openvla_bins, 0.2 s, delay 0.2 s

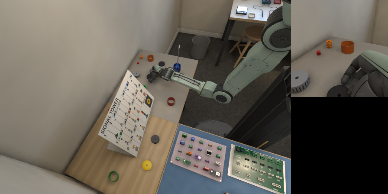R 34 -162 1266, -50 40 76, 17 -82 55, 36, tips 20 18 136, 20 94 138, 8 53 90, -13 49 80. Base. Camera 960, -9 -56 -82

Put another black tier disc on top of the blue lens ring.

126 129 130 128 128 128 65 130 132 122 130 124 122 128 128 128 128 128 128 128 128 128
